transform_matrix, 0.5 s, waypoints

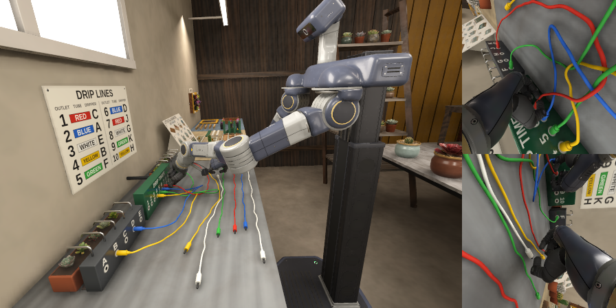R 473 -210 28, 16 -64 -75, 97 24 0, 9, tips 18 30 106, 17 65 108, 7 43 74, -10 40 66, -21 39 59. L 677 -42 33, 67 23 -71, 0 95 30, 0, tips 19 -36 106, 19 -54 108, 6 -43 64, -10 -41 57, -22 -41 52. Base. Camera 366 846 458, 3 -95 -30, -100 -2 -4
right matrix: -0.180 0.970 0.162 0.473 0.733 0.242 -0.636 -0.210 -0.656 0.004 -0.755 0.028; gripper: 0.009; thumb: 0.018 0.030 0.106; index: 0.017 0.065 0.108; middle: 0.007 0.043 0.074; ring: -0.010 0.040 0.066; little: -0.021 0.039 0.059
left matrix: -0.744 -0.002 0.668 0.677 0.202 0.952 0.228 -0.042 -0.637 0.305 -0.708 0.033; gripper: 0.000; thumb: 0.019 -0.036 0.106; index: 0.019 -0.054 0.108; middle: 0.006 -0.043 0.064; ring: -0.010 -0.041 0.057; little: -0.022 -0.041 0.052
base: 0.000 0.000 0.000

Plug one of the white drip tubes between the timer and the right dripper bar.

right matrix: -0.182 0.970 0.163 0.473 0.733 0.244 -0.635 -0.210 -0.656 0.004 -0.755 0.027; index: 0.018 0.065 0.107; middle: 0.007 0.044 0.073; little: -0.021 0.040 0.058
left matrix: -0.746 -0.002 0.666 0.679 0.208 0.950 0.235 -0.040 -0.633 0.313 -0.708 0.034; gripper: 0.007; thumb: 0.018 -0.030 0.107; index: 0.018 -0.064 0.108; middle: 0.007 -0.043 0.070; ring: -0.010 -0.040 0.062; little: -0.021 -0.039 0.058
